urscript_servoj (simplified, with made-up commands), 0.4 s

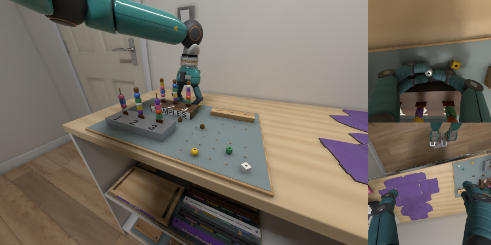R joints 134 73 -67 108 128 -110 -16, 371 -172 387, 0 0 -100, 0 100 0, 126, tips 0 -75 146, 12 74 147, -12 74 147. L joints 84 63 -68 81 -97 83 -52, 565 300 11, 0 6 -100, 0 -100 -6, 6, tips 0 13 129, 12 -10 130, -12 -10 131. Torso joints 430. Base. Head 34 29. Camera 178 51 191, 73 49 -48, 56 -83 0
right: servoj([2.3382, 1.2726, -1.1610, 1.8787, 2.2256, -1.9160, -0.2825])
right: rq_move(0)
right: set_thumb([0.000, -0.075, 0.146])
right: set_index([0.012, 0.074, 0.147])
right: set_middle([-0.012, 0.074, 0.147])
left: servoj([1.4729, 1.0925, -1.1852, 1.4221, -1.6954, 1.4538, -0.9089])
left: rq_move(244)
left: set_thumb([0.000, 0.013, 0.129])
left: set_index([0.012, -0.010, 0.130])
left: set_middle([-0.012, -0.010, 0.131])
set_torso([0.430])
set_base([0.000, 0.000, 0.0000])
set_head([0.5928, 0.5037])

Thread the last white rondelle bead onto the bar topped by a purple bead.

left: servoj([1.5745, 1.1515, -1.1363, 1.4712, -1.6239, 1.5865, -0.8549])
left: rq_move(247)
left: set_thumb([0.000, 0.012, 0.128])
left: set_index([0.012, -0.009, 0.130])
left: set_middle([-0.012, -0.009, 0.130])
